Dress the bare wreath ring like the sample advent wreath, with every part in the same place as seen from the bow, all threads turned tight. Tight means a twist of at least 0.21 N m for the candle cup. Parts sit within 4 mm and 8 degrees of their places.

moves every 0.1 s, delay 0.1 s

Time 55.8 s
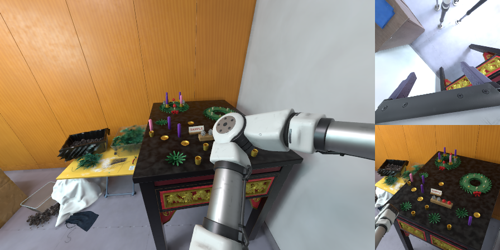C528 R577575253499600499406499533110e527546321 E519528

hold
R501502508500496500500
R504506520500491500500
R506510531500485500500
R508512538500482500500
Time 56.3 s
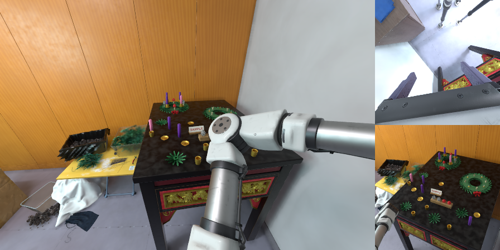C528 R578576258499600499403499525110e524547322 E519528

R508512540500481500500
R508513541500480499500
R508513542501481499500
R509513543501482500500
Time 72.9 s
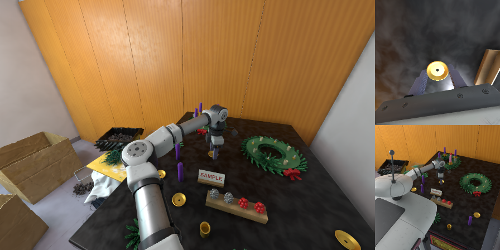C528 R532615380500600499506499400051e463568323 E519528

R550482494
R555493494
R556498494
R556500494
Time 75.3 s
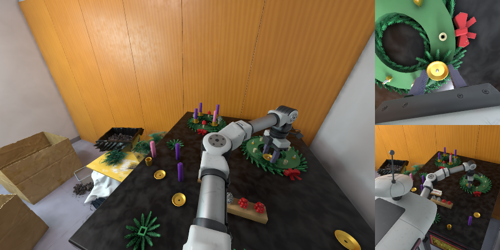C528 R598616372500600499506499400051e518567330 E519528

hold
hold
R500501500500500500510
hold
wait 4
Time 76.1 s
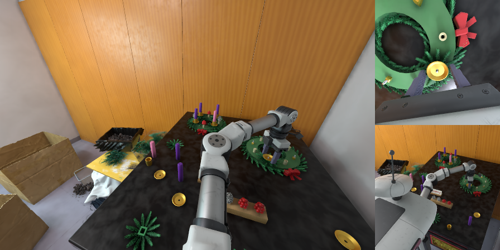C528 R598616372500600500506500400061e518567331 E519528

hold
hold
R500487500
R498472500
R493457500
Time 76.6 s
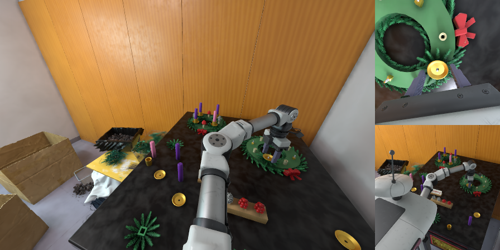C528 R598613372500600499506499400061e519567330 E519528

R484452500500499500489
R469459500499496500500
R456472500500492500500
R447485500500490500500
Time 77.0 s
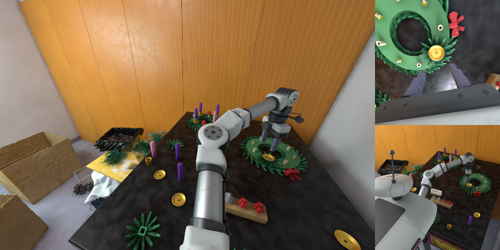C528 R589595372500600499510499401061e515558329 E519528

R444494499500490501500
R443499499499490501500
R443501499499490500500e448502495
R443500500499491500500
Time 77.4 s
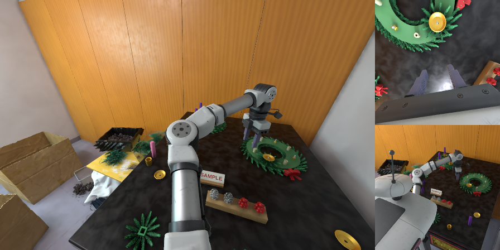C528 R566593372500600500524500403050e493555328 E519528

R443500500500491500500
R443500499500491501500
R443500499500490501500
R443500500499490500500
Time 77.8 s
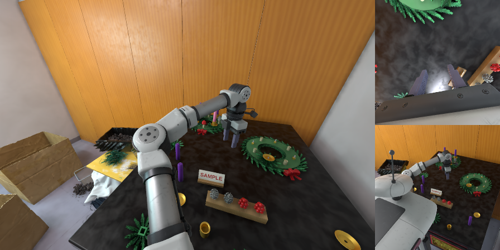C528 R542593372500600500537500407050e472555323 E519528

R443500500499491500500
R443500499500491500500
R443500499500491501500
R442500500500490501500
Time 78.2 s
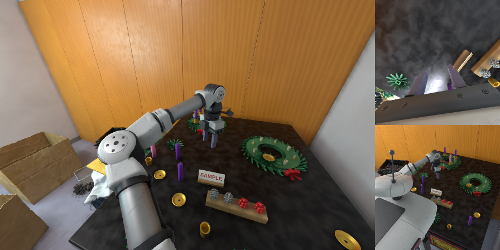C528 R516593372500600500551500414050e451556313 E519528

R443500500500491500500
R443500500500491500500
R443500499500490500500
R443500499500490501500
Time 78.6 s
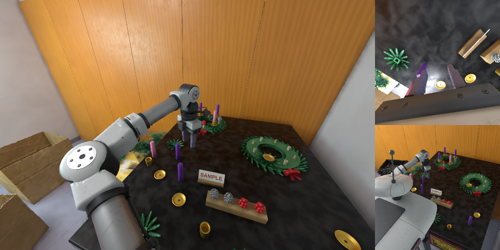C528 R495593372500600500560500420050e442557305 E519528

R443500499500491501500
R443500500499491501500
R443500500499490500500
R443504500500490500500
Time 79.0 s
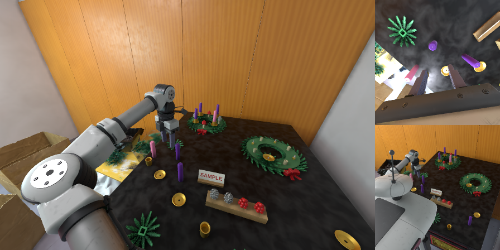C528 R469593372500600499572499431050e432558294 E519528

R445510499501490500500
R454524499500492501500e488503482
R465536500500495501500e490505486
R479537500
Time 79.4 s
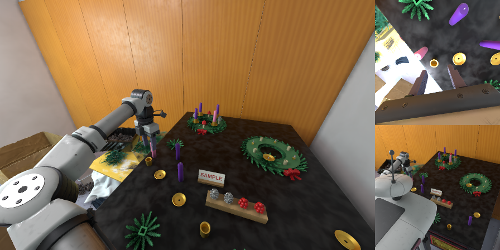C528 R449601371499600499579500439050e426560286 E519528

R491531500500499500500
R498518500
hold
hold
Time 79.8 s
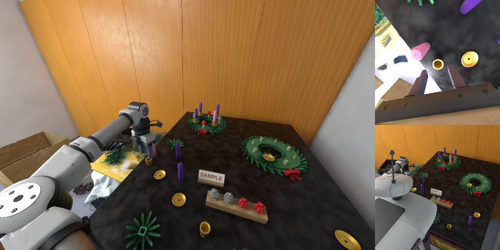C528 R447610371500600499580500440050e424564285 E519528

hold
hold
R501512501
R503524502500500499500
R502531502
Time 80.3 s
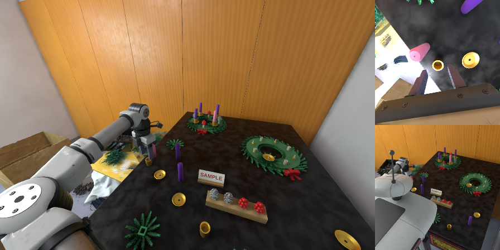C528 R447614372500600499580500440050e424567286 E519528

R501528501
R500517500
hold
hold
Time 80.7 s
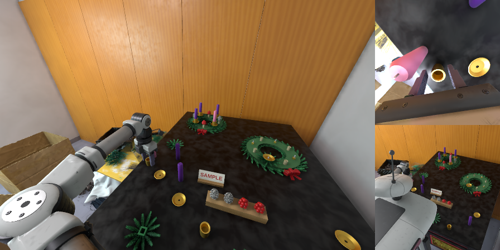C528 R448622372500600499580499440050e423570285 E519528

R500499500501500500476
hold
R500500500500500500500
hold
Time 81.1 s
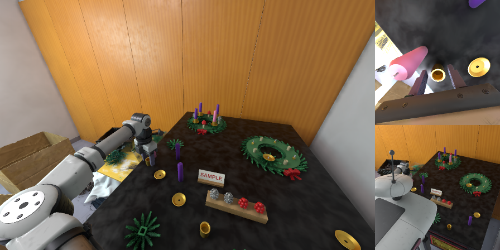C528 R448622372500600500580500440050e423570285 E519528

hold
hold
hold
hold
R501486500
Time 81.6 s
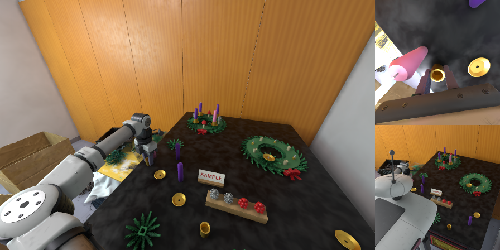C528 R448622372500600500580499440030e423570285 E519528

R504472499
R514461498500496500500
R527460496500490500500
R541469495500482500500
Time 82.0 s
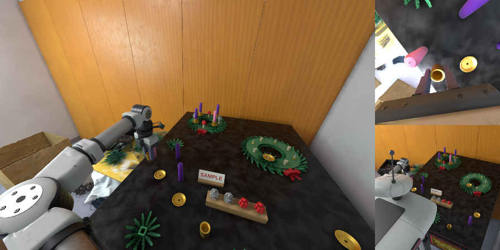C528 R451610371500600500582500443030e424566286 E519528

R551482493500476500500
R555494492500473500500
R557498492500473499500
R557500493500474499500
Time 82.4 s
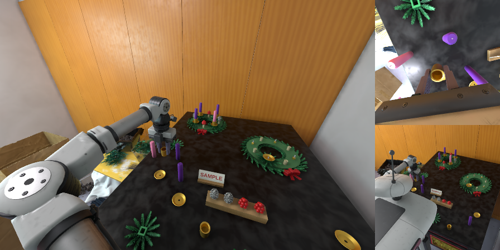C528 R472604368500600500596500474030e429558289 E519528

R557500493500475499500
R557500492500474500500e519490519
R556500492500474500500e518502524
R557500492500474499500e521501525
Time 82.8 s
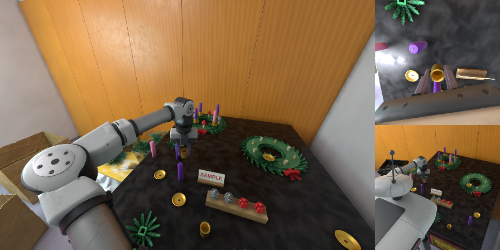C528 R498604365500600500599500515030e438553298 E519528

R556500493500474499500e524497524
R557499493500474499500e526501526
R557500492500475499500e529502527
R557500493500475500500e533498525
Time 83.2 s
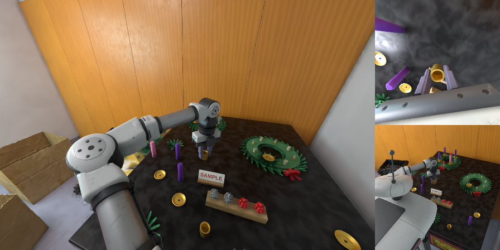C528 R522604361500600499587500549030e449553309 E519528

R557499495500476500500e536502527
R557499497500475499500e539503526
R557500499500475499500e542498522
R556499502500474500500e546495519
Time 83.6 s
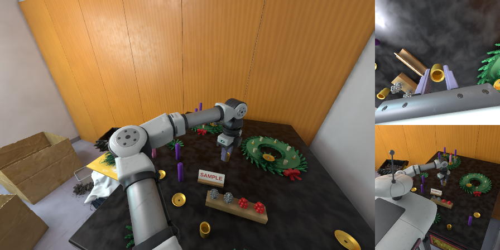C528 R542604360500600499568500573030e460553317 E519528

R557499505500474499500e548506522
R556500508500474499500e550509520
R556500511500474499500e553504515
R555499514500474500500e556500509
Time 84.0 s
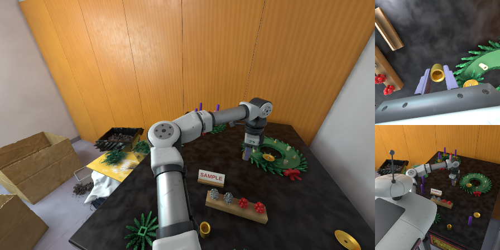C528 R566604362500600499537501593030e481554326 E519528

R555499516501475500500
R553501518501477500500
R550503518501480499500
R540507514500482499500
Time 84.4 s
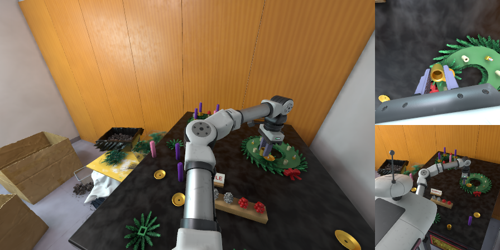C528 R588604369500600499504501600030e505555328 E519528

R527510510500485500500
R513508506501490500500
hold
hold
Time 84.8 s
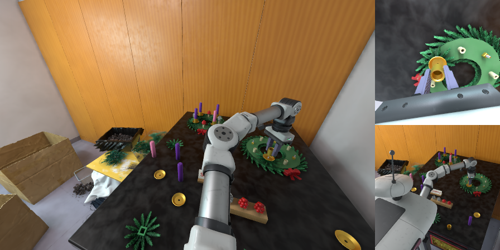C528 R598607372500600500485500599030e520558327 E519528

hold
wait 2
R500505500
R499510501499500501500
R499512501
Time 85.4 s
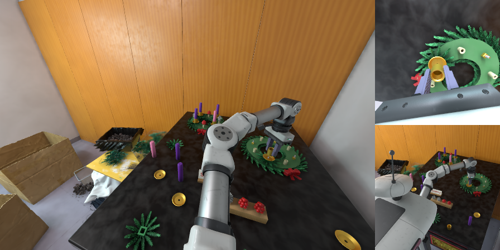C528 R598608372500600500486500599030e520559328 E519528

R500509500
R500507500
R500505500
R500504500
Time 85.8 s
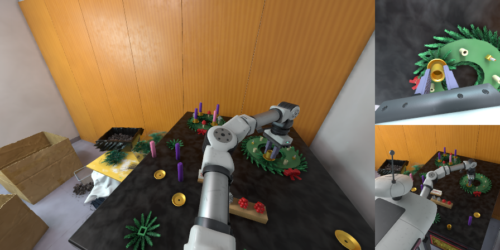C528 R598612372499600499486501599030e520560328 E519528

hold
hold
R500502500500524500500
R500502500500547500500
R500502500500558500500
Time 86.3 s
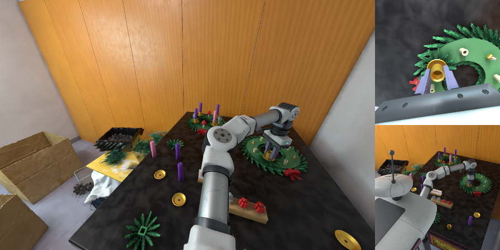C528 R598612372499600499496501600030e520561329 E519528

R500502500500559500500
R500502500500560500500
R500502500500560500500
R500502500500560500500
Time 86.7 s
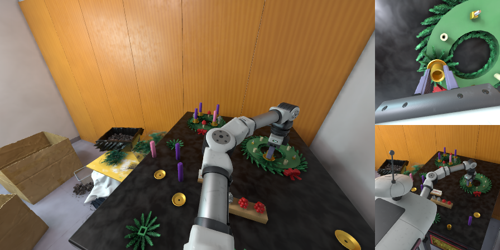C528 R598612372499600499578501562030e520563329 E519528

R500502500500560500500
R500502500500559500500
R500502500500559500500
R500502500500560500500
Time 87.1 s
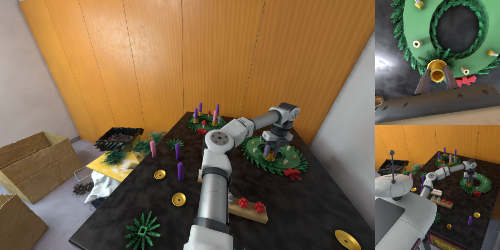C528 R598612372499600500599501484030e519565330 E519528

R500502500499560500500
R500502500499560500500
R500502500500560500500
R500502500500560500500
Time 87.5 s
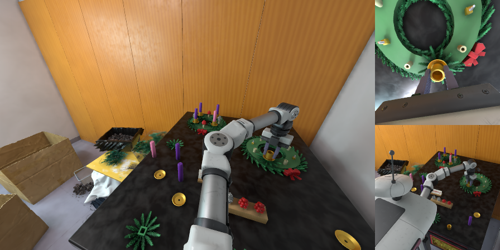C528 R598612372499600499562500422030e520566330 E519528

R500502500500559500500
R500502500500559500500
R500502500500560500500
R500502500500560500500
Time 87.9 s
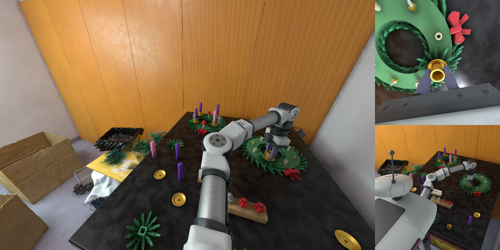C528 R598612372500600500474500403030e519567330 E519528

R500502500500560500500
R500501500500560500500
R500501500500559500500
R500501500500559500500
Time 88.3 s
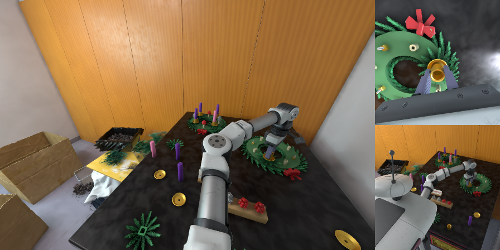C528 R598612372500600499416500446030e519568331 E519528

R500501500500559500500
R500501500500559500500
R500501500500555500510
R500501500500536500507
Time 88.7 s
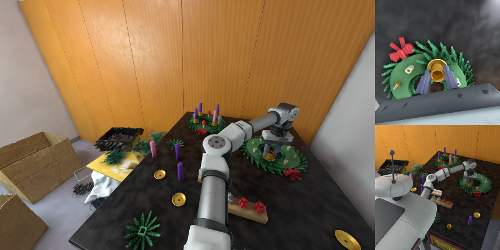C528 R598612372500600499407500536030e520569331 E519528

R500501500500515500500
hold
hold
hold
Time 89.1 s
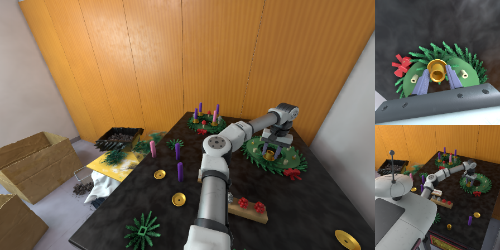C528 R598613372500600499417500556037e520570331 E519528

hold
hold
R500500500500477500500
R500500500500453500500
R500500500500442500500
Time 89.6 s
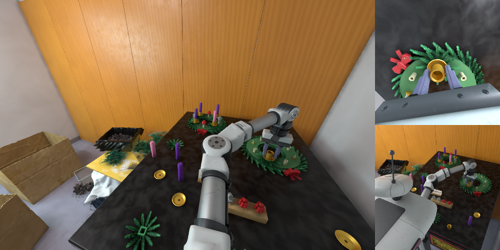C528 R598613372500600499407500538037e520569331 E519528

R500500500500441500500
R500500501500441500500
R500500501500441500500
R500500500500441500500e499501500
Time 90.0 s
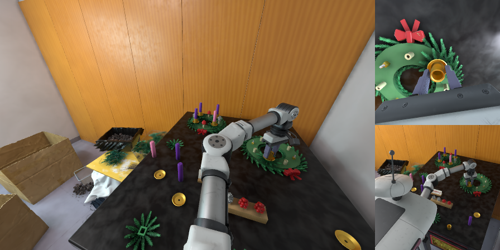C528 R598613372500600499410499456037e519568331 E519528

R500500499500441500500
R500500500500441500500
R500500500500441500500
R500500500500441500500
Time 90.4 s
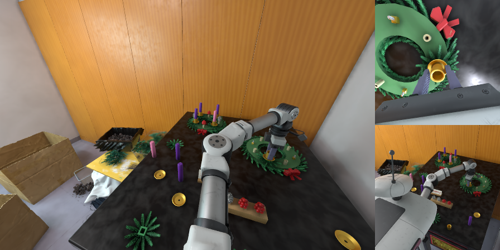C528 R598613372499600499483499402037e519568330 E519528

R500500500500441500500
R500500500500441500500
R500500500500442500500
R500500500500442500500
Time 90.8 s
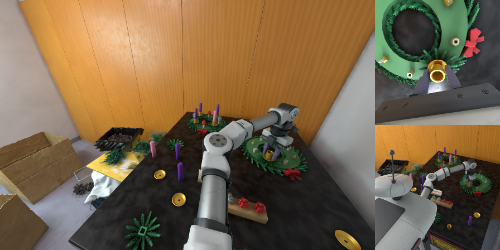C528 R598613372499600499561500421037e519566330 E519528

R500500500500441500500
R500500500500441500500
R500500500500441500500
R500500500500441500500
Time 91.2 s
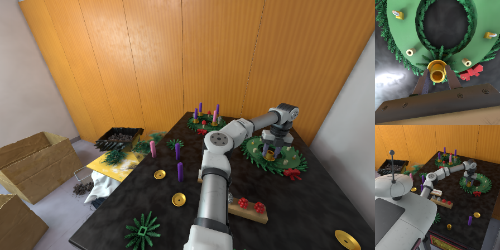C528 R598613372499600499598500482037e519565330 E519528

R500500500500441500500
R500500500500441500500
R500500500500441500500
R500500500500441500500
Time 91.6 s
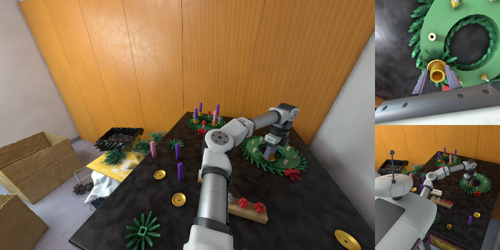C528 R598613372500600499572501569037e519563329 E519528

R500500500500441500500
R500500500500441500500
R500500500500445500488
R500499500500465500500
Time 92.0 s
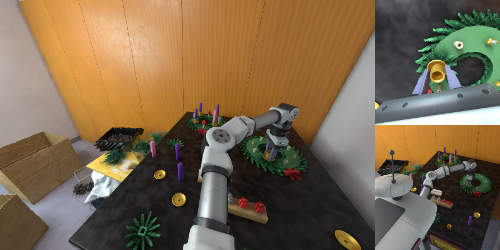C528 R598613372500600499507501600037e519561329 E519528

R500500500
hold
R500500500500504500500
R500500500500524500500
